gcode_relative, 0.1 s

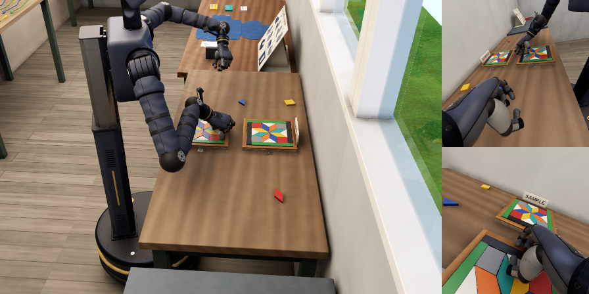R 390 -100 20, 16 33 -93, 96 -25 8, 12, tips 18 28 106, 18 65 108, 7 45 64, -10 42 57, -22 42 51. L 440 300 112, -36 -15 -92, -24 97 -6, 12, tips 17 -28 107, 18 -66 108, 6 -43 74, -10 -40 66, -21 -39 59. Base. Camera 44 -1705 1095, 17 80 -58, 98 -20 0

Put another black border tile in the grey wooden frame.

T1 G91 G1 X0.5 Y0.0 Z6.2 A0.0 B0.0 C0.0 S12.8
T2 G91 G1 X0.0 Y0.0 Z0.0 A0.0 B0.0 C0.0 S11.4
